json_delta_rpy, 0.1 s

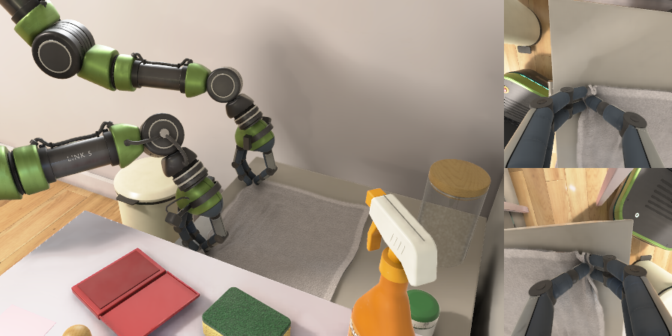R 331 -321 14, 0 0 -100, -48 88 0, 0, tips 0 -6 141, 12 10 144, -12 9 144. L 541 -195 15, 0 -1 -100, 48 -88 1, 0, tips 0 6 141, 12 -9 145, -12 -9 144. Camera 21 -938 639, 47 69 -55, 82 -57 0

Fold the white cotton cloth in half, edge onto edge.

{"left": {"position": {"x": -0.4, "y": -0.3, "z": 0.1}, "middle": {"middle_x": 0.0, "middle_y": 1.3, "middle_z": -1.3}}}
